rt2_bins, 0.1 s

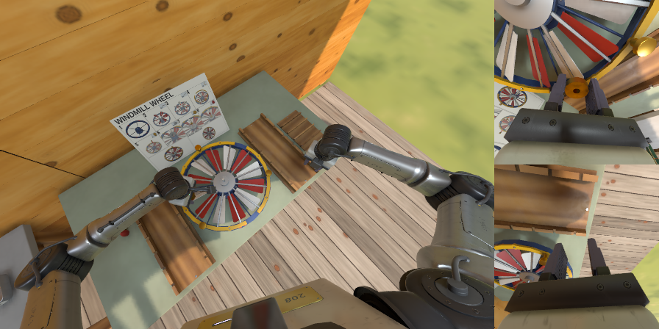R 384 -322 193, 0 0 -100, -76 -66 0, 37. L 392 163 152, -1 0 -100, -90 44 1, 35. Base. Head -15 69. Camera 214 -14 802, 35 -9 -93, -26 -97 0

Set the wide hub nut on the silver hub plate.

0 128 128 128 128 128 128 156 135 108 127 128 128 128 186 128 128 128 128 128
